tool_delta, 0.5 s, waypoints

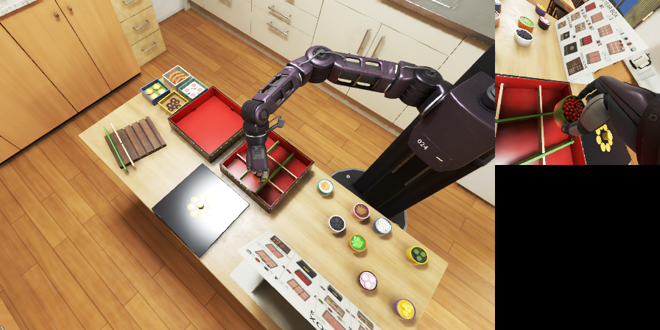R 55 752 368, 1 100 0, 10 0 -100, 33, tips 13 7 104, 12 68 105, 5 38 53, -9 35 47, -18 35 43. Base. Camera 879, 1 89 46, 100 -2 0

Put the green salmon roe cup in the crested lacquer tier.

R478489520500499507485t500514499i501487498m500500500r501499501l501499500 B500500500
